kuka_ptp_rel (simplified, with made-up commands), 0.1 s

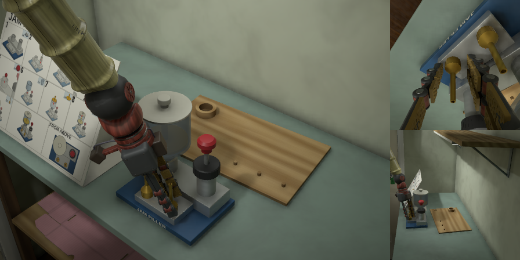R joints 1 21 63 71 -51 12 76, 637 -56 64, 30 -16 -94, 48 88 0, 40. Torso joints 401. Camera 282 -687 810, 44 66 -62, 83 -55 0

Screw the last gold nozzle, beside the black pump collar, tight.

PTP_REL {A1 -0.01, A2 -0.35, A3 0.02, A4 0.30, A5 0.04, A6 0.01, A7 -0.03}
